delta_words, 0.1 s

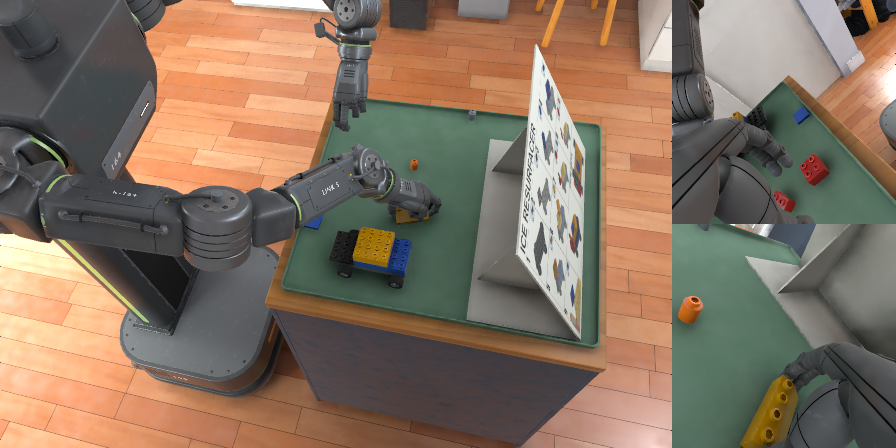R 59 938 594, 0 100 0, 100 0 9, 59, tips 13 5 104, 20 76 106, 5 76 105, -9 34 53, -18 32 49. L -59 838 767, 0 100 -1, 24 0 97, 44, tips 13 -11 104, 20 -67 105, 5 -68 105, -8 -34 55, -18 -33 50. Base. Camera 958, -8 85 52, 100 10 0

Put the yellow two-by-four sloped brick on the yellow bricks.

R right 1 up 1 tipaway 0 close 15t501520499i499491500m500489499r500500498l501500499 L right 0 close 1t500500500i500501500m500500500r501500500l500500500
